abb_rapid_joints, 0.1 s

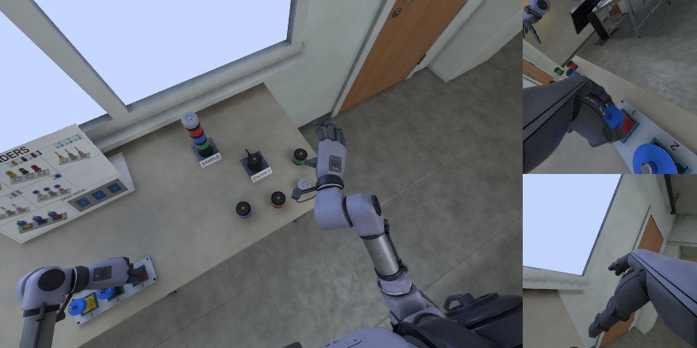R joints -19 14 140 148 50 -125, 457 -265 1124, 72 -12 -68, 57 -46 68, 96, tips 15 -12 123, 26 105 124, 5 106 125, -16 106 122, -40 102 103. L joints -11 46 103 82 -88 -91, 306 389 913, 0 0 -100, 15 99 0, 37, tips 16 -20 124, 23 -73 125, 5 -72 125, -12 -42 56, -28 -40 51. Torso joints 598. Base. Camera 213 -19 1685, 34 -12 -93, -34 -94 0
T_ROB_R: MoveAbsJ [-18.9,13.9,140.1,148.1,50.0,-125.1], vmax, fine, tool0;
T_ROB_R: g_MoveTo 96.0;
T_ROB_R: Set_thumb [15.0,-12.1,123.1];
T_ROB_R: Set_index [25.9,105.4,124.4];
T_ROB_R: Set_middle [5.0,106.3,125.3];
T_ROB_R: Set_ring [-16.1,106.2,121.7];
T_ROB_R: Set_little [-39.7,102.0,103.2];
T_ROB_L: MoveAbsJ [-11.3,45.7,103.0,81.6,-87.9,-91.1], vmax, fine, tool0;
T_ROB_L: g_MoveTo 37.4;
T_ROB_L: Set_thumb [16.1,-20.2,124.0];
T_ROB_L: Set_index [22.8,-72.8,124.9];
T_ROB_L: Set_middle [5.0,-72.5,124.9];
T_ROB_L: Set_ring [-11.7,-42.3,55.9];
T_ROB_L: Set_little [-27.6,-39.6,50.9];
Set_torso [597.8];
Set_base [0.0,0.0,0.0];

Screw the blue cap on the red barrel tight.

T_ROB_R: MoveAbsJ [-18.9,13.9,140.1,148.2,50.0,-125.1], vmax, fine, tool0;
T_ROB_L: MoveAbsJ [-12.3,46.5,103.7,82.3,-85.5,-88.9], vmax, fine, tool0;
T_ROB_L: g_MoveTo 24.4;
T_ROB_L: Set_thumb [16.1,-19.2,124.0];
T_ROB_L: Set_index [22.8,-73.8,124.9];
T_ROB_L: Set_middle [5.0,-73.5,124.9];
T_ROB_L: Set_ring [-11.7,-41.3,55.9];
T_ROB_L: Set_little [-27.6,-38.6,50.9];
Set_base [-0.1,0.0,0.0];
